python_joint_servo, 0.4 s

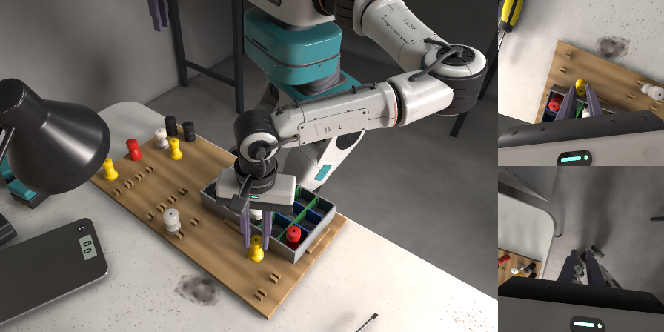R joints 89 69 -71 133 -77 103 -58, 318 -269 210, 0 0 -100, -84 -54 0, 24. L joints 81 78 -92 99 86 -80 -108, 414 453 63, 0 0 -100, 78 -63 -1, 23. Torso joints 305. Base. Camera 637 828 669, -36 -64 -68, -87 49 -1
right.servo_j([1.560, 1.207, -1.244, 2.314, -1.351, 1.806, -1.010])
right.gripper.move(0.024)
left.servo_j([1.414, 1.361, -1.602, 1.726, 1.508, -1.399, -1.880])
left.gripper.move(0.023)
torso.move(0.305)
base.move(0.000, 0.000, 0.000)

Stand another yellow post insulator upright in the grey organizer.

left.servo_j([1.448, 1.373, -1.570, 1.740, 1.525, -1.462, -1.880])
left.gripper.move(0.000)
